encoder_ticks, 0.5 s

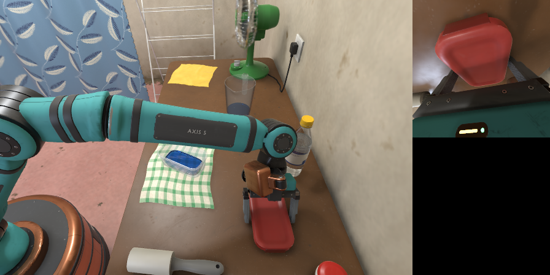R joints -7 38 69 -28 78 104, 999 9 17, 0 -46 -89, 100 0 0, 110. Camera 865 -279 601, -5 72 -70, 100 2 -5
1971,2483,2830,1731,2935,3234,110

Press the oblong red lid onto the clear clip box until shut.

1971,2484,2830,1730,2936,3234,87
